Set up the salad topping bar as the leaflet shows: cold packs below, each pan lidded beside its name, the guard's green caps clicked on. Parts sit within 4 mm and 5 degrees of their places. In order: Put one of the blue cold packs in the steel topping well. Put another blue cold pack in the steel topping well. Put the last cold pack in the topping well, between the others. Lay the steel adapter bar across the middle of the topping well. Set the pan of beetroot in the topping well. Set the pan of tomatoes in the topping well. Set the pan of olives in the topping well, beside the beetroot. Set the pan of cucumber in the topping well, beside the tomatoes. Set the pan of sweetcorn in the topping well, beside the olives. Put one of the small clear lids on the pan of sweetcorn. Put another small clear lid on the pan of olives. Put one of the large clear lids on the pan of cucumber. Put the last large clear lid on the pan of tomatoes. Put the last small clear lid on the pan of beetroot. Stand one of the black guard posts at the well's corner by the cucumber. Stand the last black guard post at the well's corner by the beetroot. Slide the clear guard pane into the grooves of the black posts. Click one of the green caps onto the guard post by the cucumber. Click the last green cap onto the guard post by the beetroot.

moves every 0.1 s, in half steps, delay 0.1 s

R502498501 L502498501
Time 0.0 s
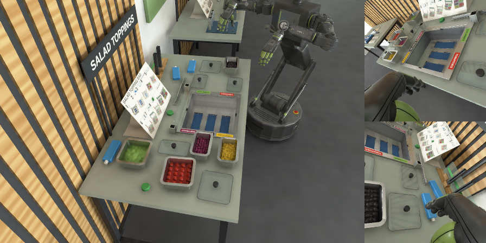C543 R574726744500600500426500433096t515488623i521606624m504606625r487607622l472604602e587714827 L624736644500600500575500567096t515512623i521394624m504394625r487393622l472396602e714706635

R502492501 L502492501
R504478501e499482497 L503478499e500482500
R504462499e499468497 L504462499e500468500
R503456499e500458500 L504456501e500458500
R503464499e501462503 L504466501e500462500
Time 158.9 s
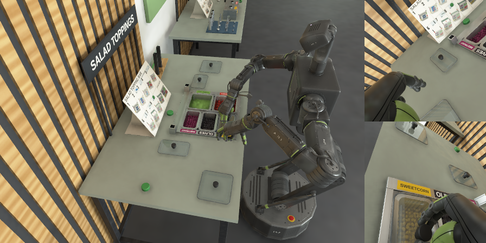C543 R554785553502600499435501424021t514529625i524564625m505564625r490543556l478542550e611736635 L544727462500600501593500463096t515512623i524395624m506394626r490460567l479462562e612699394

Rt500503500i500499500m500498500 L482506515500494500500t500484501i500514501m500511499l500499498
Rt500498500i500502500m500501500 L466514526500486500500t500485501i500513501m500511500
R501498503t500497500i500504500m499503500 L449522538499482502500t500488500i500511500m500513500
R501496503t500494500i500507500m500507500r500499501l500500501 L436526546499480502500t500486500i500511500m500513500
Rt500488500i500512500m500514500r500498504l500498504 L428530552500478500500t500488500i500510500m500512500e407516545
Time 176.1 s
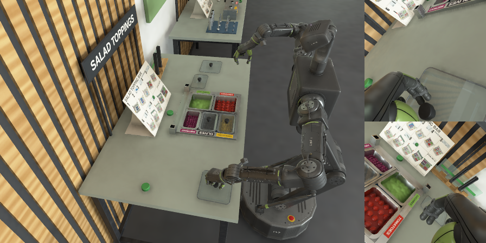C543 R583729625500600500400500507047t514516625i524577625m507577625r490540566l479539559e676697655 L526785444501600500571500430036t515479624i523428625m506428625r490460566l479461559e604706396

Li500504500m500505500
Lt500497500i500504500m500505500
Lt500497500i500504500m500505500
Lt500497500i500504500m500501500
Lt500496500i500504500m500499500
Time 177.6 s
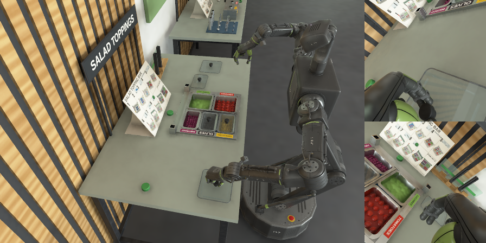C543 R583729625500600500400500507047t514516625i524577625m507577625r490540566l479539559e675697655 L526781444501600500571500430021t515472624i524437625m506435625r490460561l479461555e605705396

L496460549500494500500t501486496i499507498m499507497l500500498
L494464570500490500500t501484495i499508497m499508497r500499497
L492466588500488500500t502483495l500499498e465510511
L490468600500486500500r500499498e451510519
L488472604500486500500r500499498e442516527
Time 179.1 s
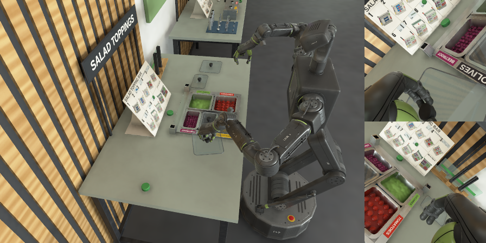C543 R583729625500600500400500507047t514516625i524577625m507577625r490540566l479539559e676697655 L520767502500600500588500453020t516471624i524437625m506436625r490458556l478459551e572717419

hold
hold
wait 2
L503498497
hold
hold
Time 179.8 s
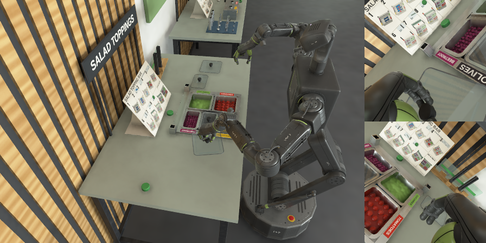C543 R583729625500600500400500507047t514516625i524577625m507577625r490540566l479539559e676697655 L520767502500600500588500452020t516472624i524437625m506436625r490458556l478459551e572717419

hold
B501498499
B504490495
B508479489
B512469483
B515460478
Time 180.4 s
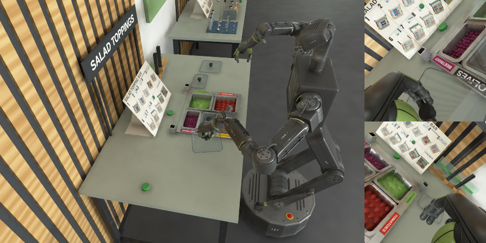C543 R584728631500600501400500509047t514516625i524577625m507577625r490540566l479539559e677697659 L518767510500600501587500451020t516472624i524437625m506436625r490458556l478459551e570717425

B518452474
B521446471
B522443469
B522441468
R503496499500500500500 B521441469
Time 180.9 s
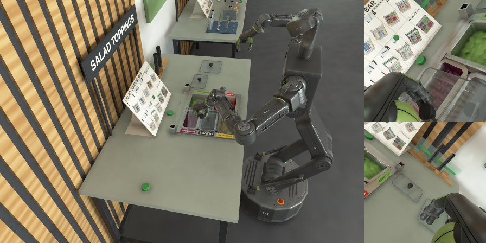C543 R593729669500600500402500520047t514516625i524577625m507577625r490540566l479539559e687697684 L514767555501600500581500442020t516472624i524437625m506436625r490458556l478459551e557717461

R505496497 B521444470
L503496497 B519449472
B517455476
B514463480
B511473485
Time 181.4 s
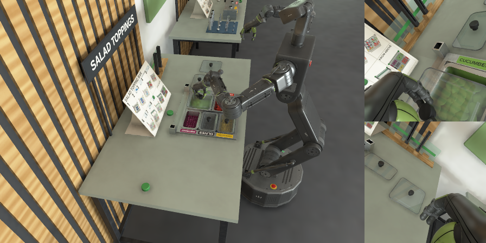C543 R606729705500600500405500530047t514516625i524577625m507577625r490540566l479539559e702697710 L516767599500600500575500434020t516471624i524437625m506436625r490458556l478459551e549717502

B506484491
hold
hold
R500496494
hold
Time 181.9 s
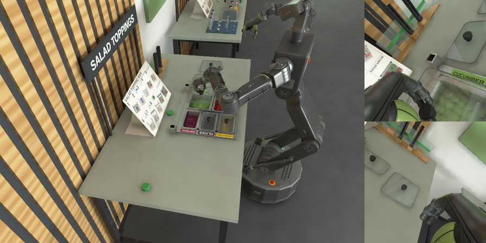C543 R609728710500600500405500532047t514516625i524577625m507577625r490540566l479539559e706697717 L517767607500600500573500432020t516471624i524437625m506436625r490458556l478459551e547717513

hold
Lt501483495i498509498m500508497r499499500
hold
hold
hold
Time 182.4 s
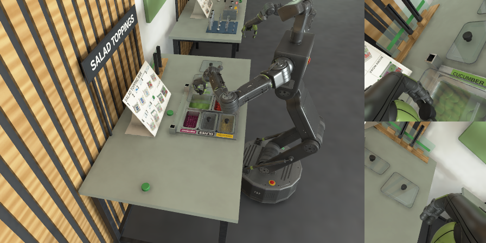C543 R609729711500600500405500532047t514516625i524577625m507577625r490540566l479539559e706697716 L517767608500600500573500432020t516471624i524437626m506436625r490457556l478459551e547717514

hold
L502520501497502497500
L503542505494502494500
L504548506494502494500
L503540505496502494500
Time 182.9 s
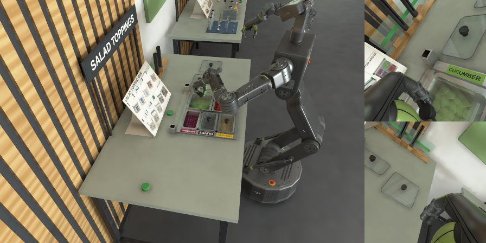C543 R609729711500600500405500532047t514516625i524577625m507577625r490540566l479539559e706697716 L517773608504600497572495431020t516471624i524437626m506436625r489457556l478459551e546719516

L502532501497502497500
L503526499
L503518499500500500500
L503512499
L499506502
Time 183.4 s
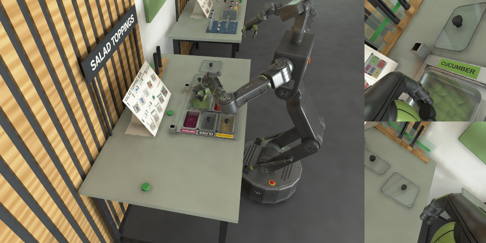C543 R609729711500600500405500532047t514516625i524577625m507577625r490540566l479539559e706697716 L517781609506600495572492431020t516472624i524437626m506436625r489457556l478459551e546722518

L497504503502500501500
L497506503503500503500
L497504503505500504500
L501504498505500504500
L502504494507500504500
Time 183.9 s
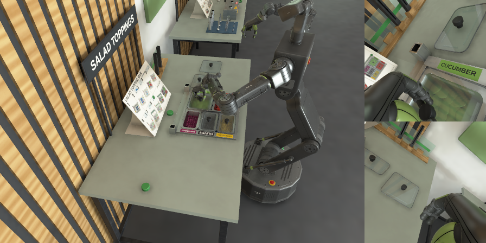C543 R609729711500600500405500532047t514516625i524577625m507577625r490540566l479539559e706697716 L516783610504600498572496430020t515472624i524438626m506436625r489457556l478459551e546724518

L505502491505500504500
L505502491
L504502493
hold
L502502494500500500500
hold
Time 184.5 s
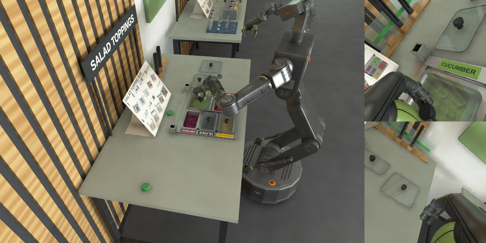C543 R609729711500600500405500532047t514516625i524577625m507577625r490540566l479539559e706697716 L517783609501600501572500430020t516472624i524438626m506436625r489457556l478459551e548724516

R499500497t501502500i500499500m500499500 Lt500487496i499507497m500506498
R481508500500494500500 L501500496t500496499i499502499m500502499
R458516501500486500500 L501498496t500501500i500499500m500499500
R434526503500480500500 L501496496t500504500i500497500m500497500
R418536506500476500500 Lt500506500i500496500m500496500
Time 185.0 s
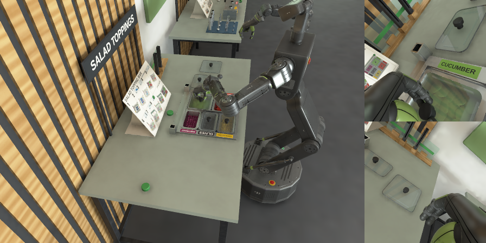C543 R602732712500600500403500525044t515517625i524576625m507576625r490540566l479539559e701699719 L517783609501600501572500430023t516472624i524435626m506434625r489457556l478459551e548724516

R407542507502476501500 L501496498t500513500i500485500m500487500r500502503l500501503
R405544506502476501500 L501492498t500509500i500486499m500489500r500502506
R405544506502476501500 L501474498i500491500m500493500r500501504l501502506
R405548506501478503500 L501454496t499501500i500499500m500499500r500500503l501501503
R405552506501478503500 L505436491r500500502
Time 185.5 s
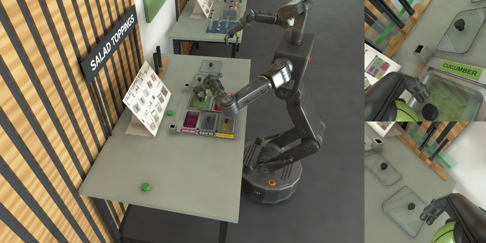C543 R577744714501600500400501503044t515517625i524576625m507576625r490540566l479539559e676711726 L517780609502600501572499430047t516483624i524421625m506422625r490459561l478460555e548723515

R407554507502478501500e409532495 L507424479500498500500l500500502e501462479
R409558507501478503500 L511414460500496500500r500500502e510456465
R413560507501478503500 L517412442500494500500r500500502e521454450
R424560506501480503500 L520414433500494500500r500500502l501500502
R437554506501482503500 L520418427500494500500r500500502
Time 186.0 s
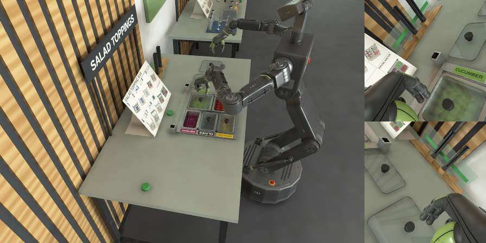C543 R552760715501600500402501482044t515517625i524576625m507576625r490540566l479539559e652720723 L520759599501600501574500433046t515483624i524422626m506422625r490459564l478461558e550713507

R454544506501486503500 L522420421500494500500
R470530502501490503500 L523424419498494499500r500501501l500500501
R487514502502494501500 L524426417498494499500
L524430417500494500500
L524436424500494500500
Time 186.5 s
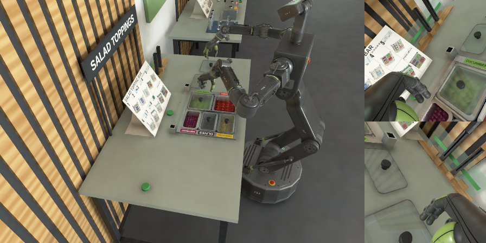C543 R542769716500600500404500471044t515517625i524576625m507576625r490540566l479539559e640725718 L525739578500600501578500437046t515483624i524422626m506422625r490460566l478461560e564703490

L521444431498494499500
L515458448498496499500
L510470465
L506484483500498500500
hold
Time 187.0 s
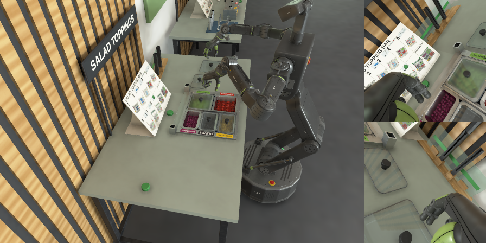C543 R542769716500600500404500472044t515517625i524576625m507576625r490540566l479539559e639725718 L529727563500600500580500440046t515483624i524422626m506422625r490460566l478461560e578699480

L503498499
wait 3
R502498501 L504496501
R503498503
hold
hold
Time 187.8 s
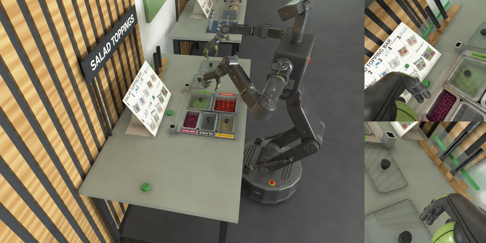C543 R542769716500600501404500472044t515517625i524576625m507576625r490540566l479539559e639725718 L529727563500600500580500441046t515483624i524422626m506422625r490460566l478461560e579699480

hold
R505522497
R506544496
R506560496497502501500
R503562497 L502498501
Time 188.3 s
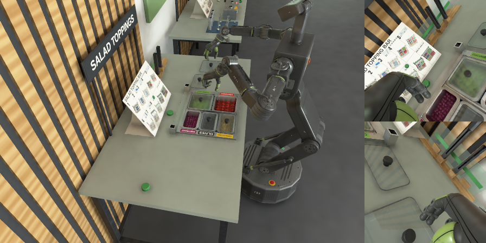C543 R543774716500600500404500472044t515517625i524576625m507576625r490540566l479539559e640727718 L529727563500600500580500441046t515483624i524422626m506422625r490460566l478461560e579699480

R503554499500500500500
R503536499
R502518501
R502504501
hold
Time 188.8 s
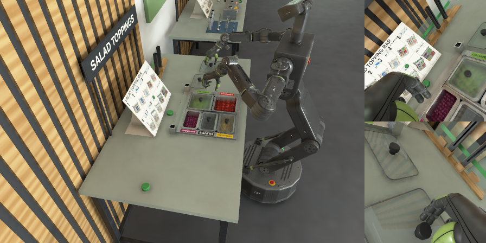C543 R543786716500600500404500472044t515517625i524576625m507576625r490540566l479539559e640732716 L529727563500600500580500441046t515483624i524422626m506422625r490460566l478461560e579699480

hold
Rt500506500i500495500m500495500
hold
Ri500495500m500495500
Rt500506499i500495500m500495500
Rt500506499i500495500m500495500
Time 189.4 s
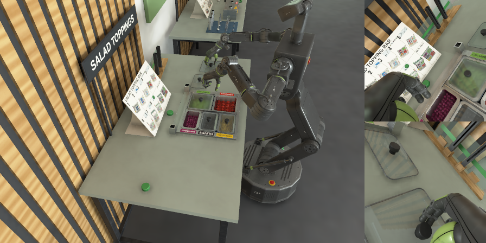C543 R543786716500600500404500472034t515523625i524571625m506572625r490540566l479539559e640732716 L529727563500600500580500441046t515483624i524422626m506422625r490460566l478461560e579699480

Ri500495500m500495500
Rt500504500i500494500m500495500
Ri500499500m500494500
Ri500498499m500498499
Rt500509498i499496499m500496498r500500498l500500498
Rt501515496i499493498m499494497r500500497
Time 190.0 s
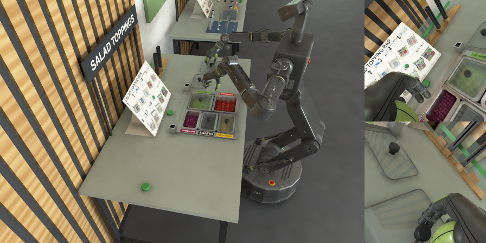C543 R543786716500600500404500472024t515527625i524566625m507565626r490540566l479539559e640732716 L529727563500600500580500441046t515483624i524422626m506422625r490460566l478461560e579699480

Rt501511497i499495499m499495498l501500497
R502494501t501512497i499493499m500493498r500500497
R502480501t501512497r500500497l501501498
R501464498i499492498l501500498
R502460488t501513496r500500497l500500498
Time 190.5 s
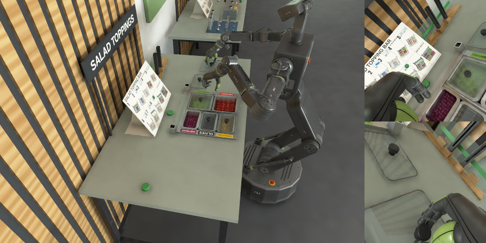C543 R543784716500600500404500472022t515529624i524565626m507565626r490540562l479540556e640732716 L529727563500600500580500441046t515483624i524422626m506422625r490460566l478461560e579699480

R506464475t501515496m499493497l500500498
R507472454t501516495i499492498m499492497r500500497l500500498
R509478436t502518494i499491497l500501498e508492507
R512482415r500501498l500501498
R512480403
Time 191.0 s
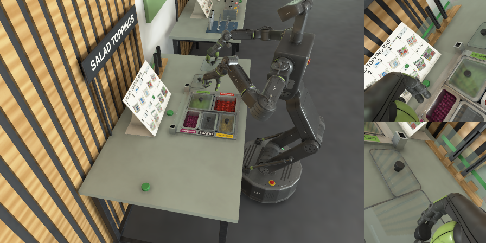C543 R545777704500600500404500472021t515529624i524564626m506565626r491540558l479540553e642729718 L529727563500600500580500441046t515483624i524422626m506422625r490460566l478461560e579699480

R512482394t501517495l500501499
R513486393r499501499
R513488393498498499500
R514488395
R514490395r500502499
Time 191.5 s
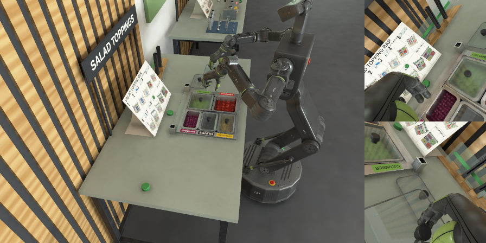C543 R548773676500600500404500472021t515529624i524564625m506565626r490541557l478541551e640731716 L529727563500600500580500441046t515483624i524422626m506422625r490460566l478461560e579699480

R515492393
R515494393
R514494395
R512496394500498500500
R513496393e444514452
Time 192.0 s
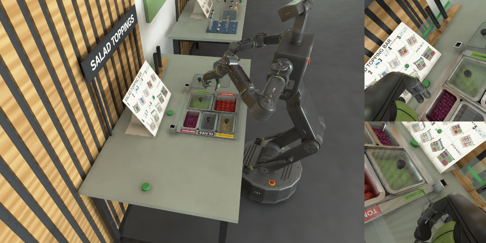C543 R551772647500600499404499472021t515529624i524564625m506565626r490543556l478542551e630737709 L529727563500600500580500441046t515483624i524422626m506422625r490460566l478461560e579699480

R515498393e444514447
R514500395500500500500e444516439
R514504395
R514502397
R515504406
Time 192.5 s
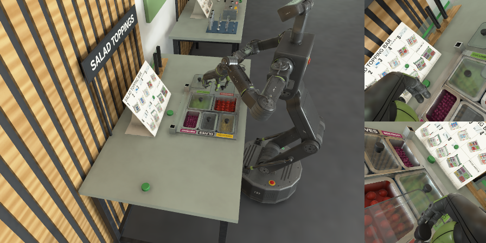C543 R554773618500600500404500471021t515529624i524564625m506565626r490543556l478542551e616741693 L529727563500600500580500441046t515483624i524422626m506422625r490460566l478461560e579699480

R512506420
R510504440
R508502458500498500500
R505500479
hold
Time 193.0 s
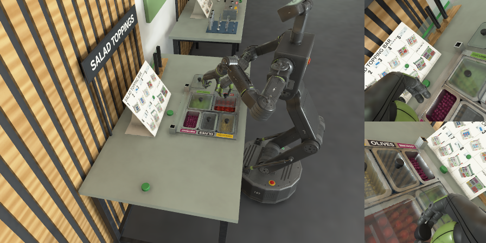C543 R556774600500600500404500470021t515529624i524564625m506565626r490543556l478542551e608745678 L529727563500600500580500441046t515483624i524422626m506422625r490460566l478461560e578699480

hold
hold
hold
R503508499496500505500
R504516495492500510500
R504518495492500510500
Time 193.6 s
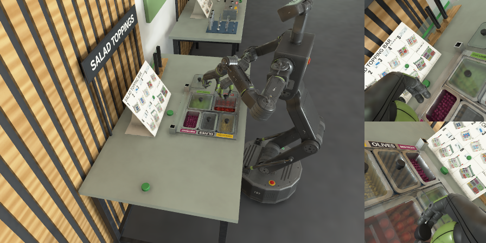C543 R556776600498600498405497470021t515529624i524564625m506565626r490543556l478542551e608746678 L529727563500600500580500441046t515483624i524422626m506422625r490460566l478461560e578699480

R503516497493502508500
R503520499
R504522499497500501500
R502518501e503502503
R501512503
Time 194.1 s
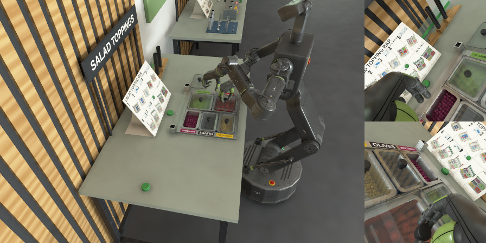C543 R557781598493600493405492471021t515529624i524564625m506565626r490543556l478542551e613751679 L529727563500600500580500441046t515483624i524422626m506422625r490460566l478461560e578699480

R505504504t503517495
R509502505
R509504505503500497500
R508504503504500495500
R504504501504500495500
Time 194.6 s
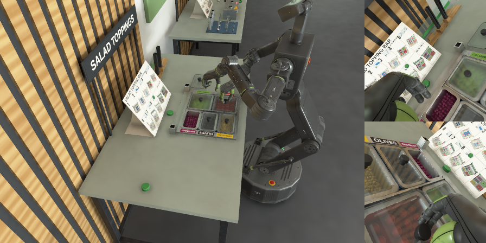C543 R558784599495600495405493471021t516529624i524564625m506565626r490543556l478542551e613751680 L529727563500600500580500441046t515483624i524422626m506422625r490460566l478461560e578699480

R500504500504500493500
R496502499
R495500496501500498500
hold
R500500500
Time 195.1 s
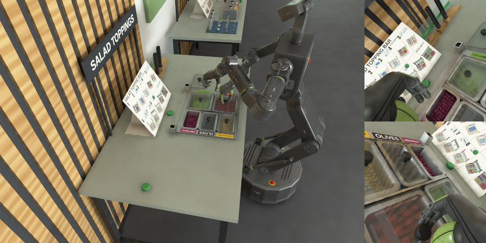C543 R557785599499600497404498471021t516529624i524564625m506564625r490543556l478542551e611750678 L529727563500600500580500441046t515483624i524422626m506422625r490460566l478461560e578699480

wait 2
R502498501t500509498i499495499m500496499 L501504523500504500500t500499500i500501500m500501500
R502496501t499500500i500500501m500499500 L499512548500510500500
Rt500498500i500502500m500502500 L495518572500516500500
R502496501t500496500i500504500m500504500 L491522590500518500500
R502496501t500490499i500511499m500511499r500499502l500499501 L492526601500518500500
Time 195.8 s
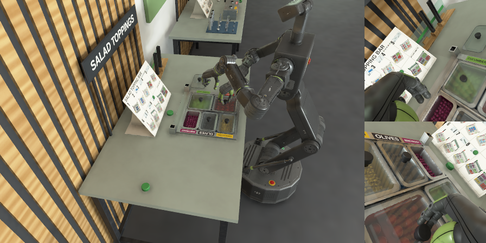C543 R557784599499600497404498471024t515527625i524565626m506565626r490543556l478542551e611750678 L528730572500600500576500435045t515483624i524423626m506423625r490460566l478461560e570700485

R502492501t500488500i500512500m500512500r500497503l500499504 L492526605500518500500e423514573
R504474501t500492500i500508500m500509500r500498506l500499503 L493528608500518500500e430512582
R506456502m500503500r500499504l501499505 L492526607501518503500
R506446508500500500500r500500503l500500503 L492530605501516503500
R511452518501502498500i499500500r500500502l500500503 L493534603502516501500
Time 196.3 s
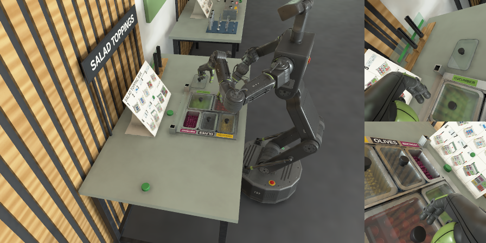C543 R557779599498600497404498471047t515516624i524577626m506578626r490540561l478540555e610747678 L525737600501600500564500423044t515483624i524423626m506423625r490460566l478461560e550705507

R516456539500506500500r500500502l500500502 L492532605502516501500
R524464561500508500500r500500502 L492532605502516501500
R532464580500510500500r500500502 L493536603499516502500e473518592
R536460592502512501500r500500502l501500501 L493536603501516503500e480516590
R537458597503514499500r500500502 L492538601502516501500e488522593
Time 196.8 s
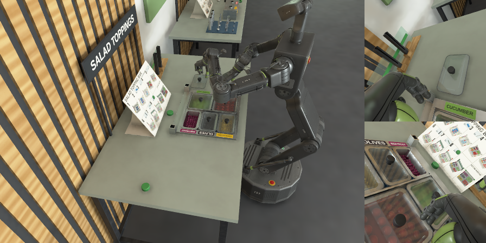C543 R561768612499600497403498476047t515516624i523577626m506577625r490540564l478540558e613744688 L522747628501600500551499414044t515483624i524423626m506423625r490460566l478461560e539711532

R533456596501514498500l500499501 L490540600502516501500e494518593
R533460597501514498500l500499501 L490546598502516501500e501522591
R532460599501514498500e561464569 L492546594501518503500
R532460599502516501500 L493546584501516503500
R530458599502516501500 L493544571502514501500
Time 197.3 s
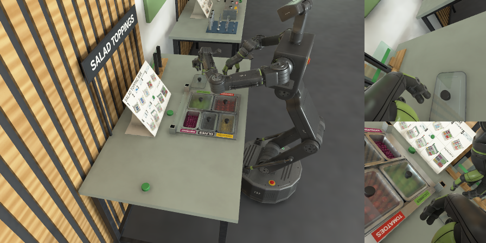C543 R570758639499600498401499490047t515516624i523577626m506577625r490540566l479539560e627737706 L519759656501600499537499407044t515483624i524423626m506423625r490460566l478461560e538717557

R533460597501516498500 L495536553502512501500
R533460596501516498500 L497524535502508501500
R536460594503516499500 L497512516502504501500
R538458593503516499500
R541460592500516500500
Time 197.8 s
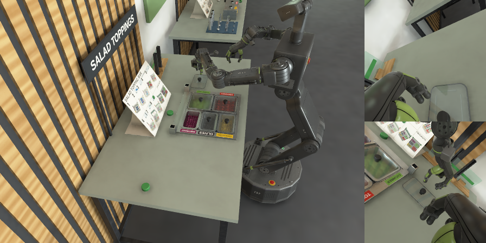C543 R578748666499600499400499505047t515516624i523577626m506577625r490540566l479539560e649727720 L518767669500600500528500404044t515483624i524423626m506423625r490460566l478461560e541720571

R545460591500518500500
R550460589501518498500
R556462584501516498500
R561462582503514499500
R562462578503514499500
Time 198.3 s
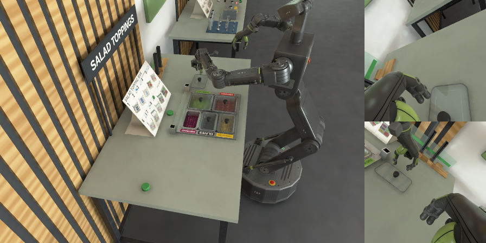C543 R591737691499600499402500521047t515516624i523577626m506577625r490540566l479539560e676714725 L518767669500600500528500404044t515483624i524423626m506423625r490460566l478461560e541720571

R561464569500514500500
R554468558500512500500
R543476542500508500500
R530482529500506500500
R516490514 L501498498
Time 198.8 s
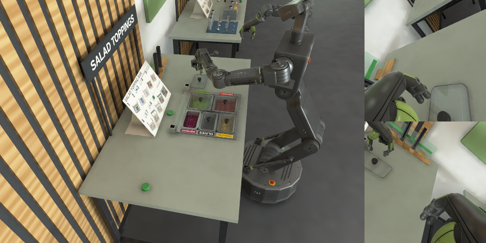C543 R606729709499600500405500531047t515516624i523577626m506577625r490540566l479539560e702697718 L518767669500600500528500404044t515483624i524423626m506423625r490460566l478461560e541720571

hold
hold
hold
hold
hold
R501498496 L499496496
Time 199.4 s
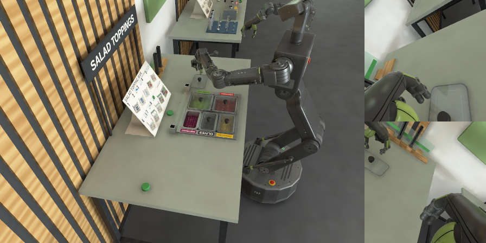C543 R607728711500600500405500533047t515516624i523577626m506577625r490540566l479539560e705694717 L518767669500600500528500404044t515483624i524423626m506423625r490460566l478461560e541720571

R500498494
L499496496
hold
L501498496
hold
L503510497
L504530495
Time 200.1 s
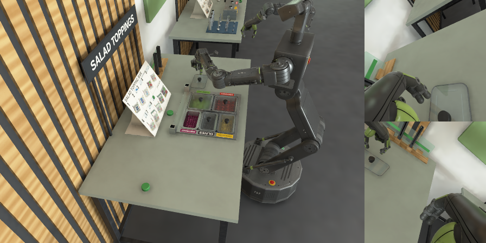C543 R607728711500600500405500533047t515516624i523577626m506577625r490540566l479539560e705695717 L518767669500600500528500404044t515483624i524423626m506423625r490460566l478461560e541720571

L504550495
L504562495499502502500
L503558497
L503544497
L503526497
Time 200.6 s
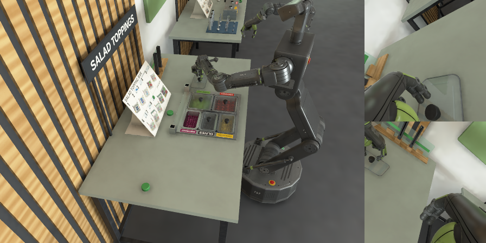C543 R607728711500600500405500533047t515516624i523577626m506577625r490540566l479539560e705695717 L518780669500600500527500404044t515483624i524423626m506423625r490460566l478461560e543727571

L501510496
hold
L501498498
hold
Lt500495500i500506500m500505500
hold
Li500506500m500505500
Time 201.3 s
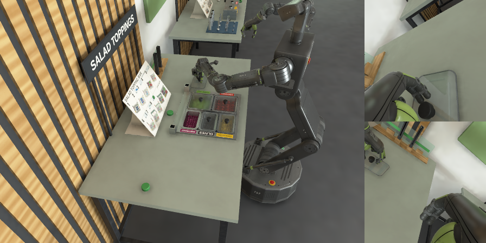C543 R607728711500600500405500533047t515516624i523577626m506577625r490540566l479539560e705695717 L518784669500600500527500404043t515482624i524424626m506424625r490460566l478461560e544729572

Lt500496500i500506500m500505500
Lt500496500i500506500m500505500
Li500506500m500505500
Lt500496500i500506500m500505500
Lt500496500i500506500m500505500
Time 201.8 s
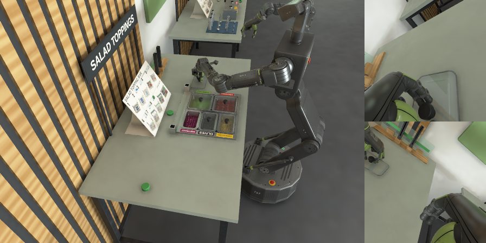C543 R607728711500600500405500533047t515516624i523577626m506577625r490540566l479539560e705695717 L518784669500600500527500404027t515475624i524434626m506432625r490460566l478461560e544729572

Lt500496500i500507500m500505500
Lt500497499i500503499m500502499
Lt501490498i499505498m500504498r500500498l501500498
Lt501483495i498507497m500506497r500500497
L501488498t502482495i498508497m500507497l501500497
